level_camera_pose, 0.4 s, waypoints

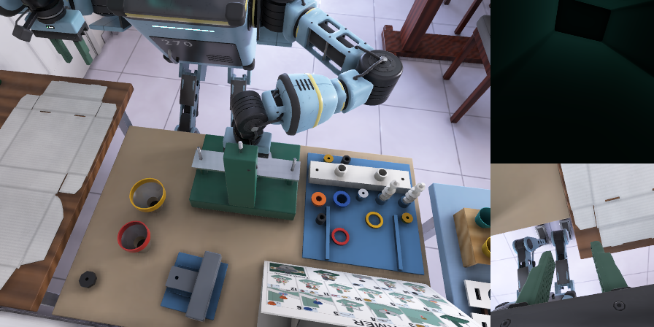R -427 548 634, 0 100 1, -99 0 14, 43. L -4 732 432, -4 100 -1, -99 -3 15, 13. Base. Camera 871, -1 86 51, 100 1 0
R393637408500600501401500514043 L499683358496600499401497515013 B500500500

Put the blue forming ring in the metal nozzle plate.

L508674361497600500402497521013
